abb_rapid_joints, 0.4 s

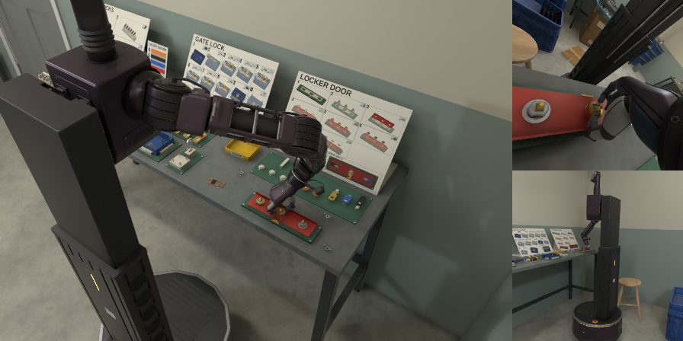R joints 65 50 -122 69 -53 63 34, 331 -301 824, 0 1 -100, -82 57 0, 18, tips 14 18 91, 14 60 92, 6 37 57, -8 34 50, -19 34 45. Torso joints 807. Base. Camera -409 -734 1803, 59 42 -68, 58 -81 0
MoveAbsJ [64.9,49.7,-122.0,68.8,-53.1,63.1,34.0], vmax, fine, tool0;
g_MoveTo 17.8;
Set_thumb [13.7,18.1,90.8];
Set_index [14.3,59.9,91.8];
Set_middle [5.5,37.0,56.9];
Set_ring [-8.4,34.0,49.6];
Set_little [-18.5,33.8,44.8];
Set_torso [807.2];
Set_base [0.0,0.0,0.0];

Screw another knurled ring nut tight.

MoveAbsJ [72.0,39.1,-134.6,79.3,-81.1,68.0,16.6], vmax, fine, tool0;
g_MoveTo 17.4;
Set_thumb [14.3,18.4,90.7];
Set_index [13.8,59.9,91.8];
Set_middle [5.5,36.5,61.3];
Set_ring [-8.4,33.5,54.8];
Set_little [-17.5,33.3,48.8];
Set_torso [808.8];
